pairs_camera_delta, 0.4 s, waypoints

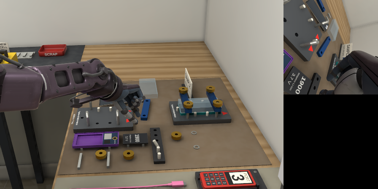R -15 57 857, 50 80 34, 20 -49 85, 10, tips 12 24 104, 13 55 106, 5 37 62, -8 34 55, -18 33 48. Base. Camera 537, -2 -88 -48

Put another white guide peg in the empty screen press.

position x=+34 y=+40 z=-14 rotation rx=-1.9 ry=+10.2 rz=-7.5 grip=+1 thumb thumb_x=+0 thumb_y=+0 thumb_z=+0 index index_x=-1 index_y=+1 index_z=+0 middle middle_x=+0 middle_y=+0 middle_z=+0 ring ring_x=+0 ring_y=+0 ring_z=+0 little little_x=+1 little_y=+0 little_z=+2 | base forward=+0 left=+0 turn_left=+0.0
